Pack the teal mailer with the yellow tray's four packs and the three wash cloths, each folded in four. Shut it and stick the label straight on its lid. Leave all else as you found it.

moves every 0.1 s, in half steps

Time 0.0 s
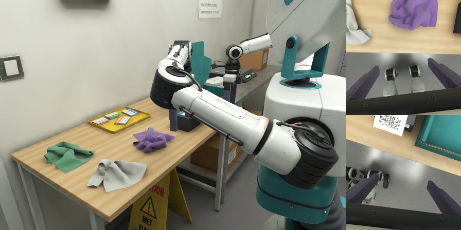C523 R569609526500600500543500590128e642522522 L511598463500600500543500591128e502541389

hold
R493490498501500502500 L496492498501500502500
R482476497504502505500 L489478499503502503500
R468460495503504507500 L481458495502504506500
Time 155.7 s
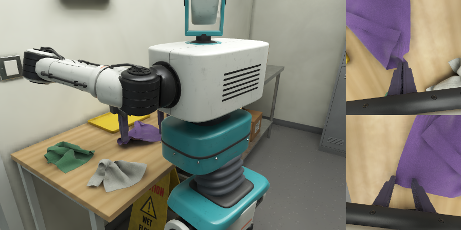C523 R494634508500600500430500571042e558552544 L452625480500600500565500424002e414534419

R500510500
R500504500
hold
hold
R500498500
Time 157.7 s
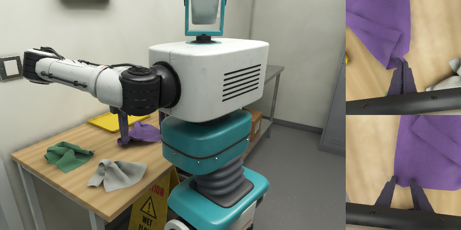C523 R494635510500600500441500581037e559553544 L452625480500600500565500424002e414534419

hold
R502506499500500500494
hold
hold
hold
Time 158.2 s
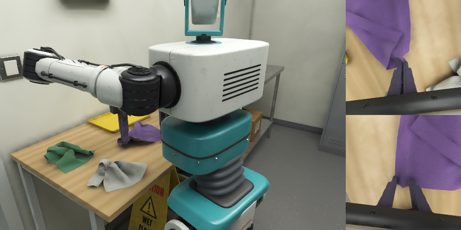C523 R494635510500600500441500581032e559553544 L452625480500600500565500424002e414534419

R502506499500498500495
hold
hold
hold
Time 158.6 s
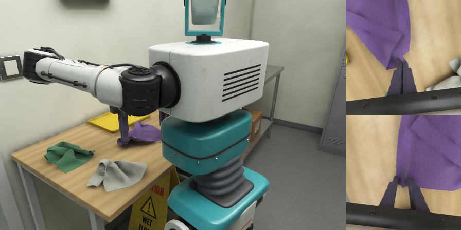C523 R494635510500600500441499580027e559553544 L452624480500600500565500424002e414534419

R502506499499500498494
hold
R500506500500500500500
hold
R502506499500500500495
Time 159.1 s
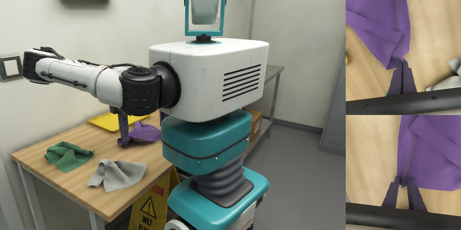C523 R494635510500600500441500581021e559553544 L452624480500600500565500424002e414534419

hold
hold
hold
R503506500500500500494
hold
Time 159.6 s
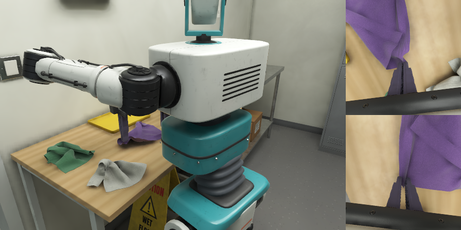C523 R494635510500600500441499581010e559553544 L452625480500600500565500424002e414534419

hold
R502506499499500498500
R502506499499500498497
hold
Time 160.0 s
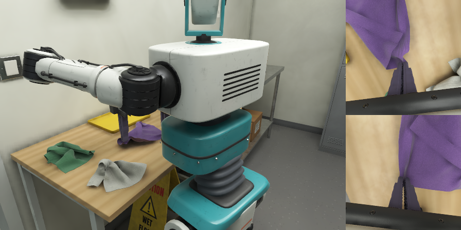C523 R494635510500600500441500581005e559553544 L452624480500600500565500424002e414534419

hold
R503506500
R503506500500500500495
hold
hold
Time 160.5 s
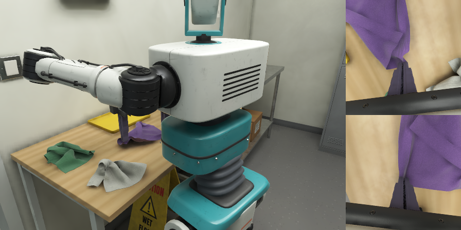C523 R494635510499600500441499581002e559553544 L452625480500600500565500424002e414534419

hold
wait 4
R503490500 L500490500
R503474500 L500478497
R500454503e500470503 L501466494
